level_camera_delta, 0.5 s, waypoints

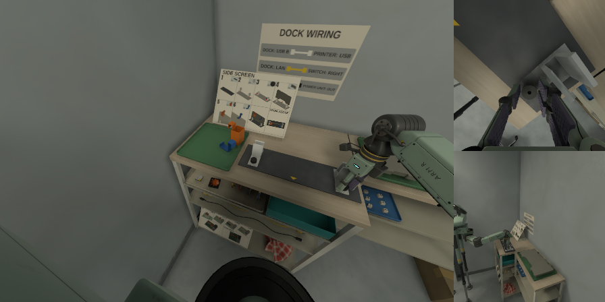R 427 460 320, 0 100 0, 92 0 40, 33. Base. Head 23 42. Camera 1346, 0 68 74, 100 0 0

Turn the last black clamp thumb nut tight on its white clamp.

R500500500500374500500 B500500500
